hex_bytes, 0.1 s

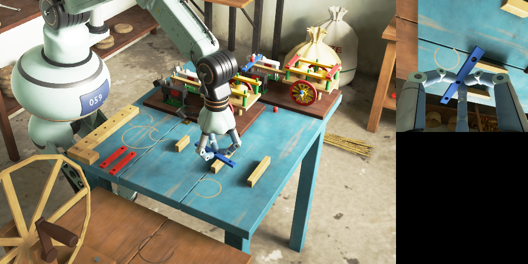R 42 767 972, 1 100 -1, 70 0 72, 14, tips 0 -20 132, 10 7 131, -11 7 131. Base. Camera 849, 0 58 81, 100 1 0

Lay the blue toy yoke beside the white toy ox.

8F786D79280D7FC8CEFF28008008007F880C7FB8118037F4800800800
